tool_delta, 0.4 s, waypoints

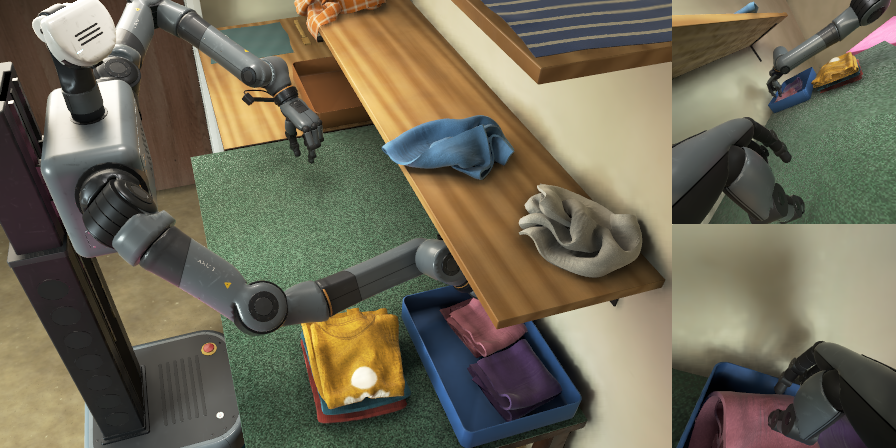R 331 1005 824, 23 97 8, 97 -22 -10, 10, tips 16 28 124, 25 64 125, 6 44 72, -13 41 63. L -93 932 1267, 9 97 -21, -73 21 65, 27, tips 17 -17 124, 26 -76 125, 6 -44 75, -13 -40 66. Base. Camera 1070, -1 68 73, 100 2 0

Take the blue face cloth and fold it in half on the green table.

R503508485500500500507t501496500i500505500m500499503r500500504 L500500500500500500501t500500500i500500500m500500499r500501500 B500500500
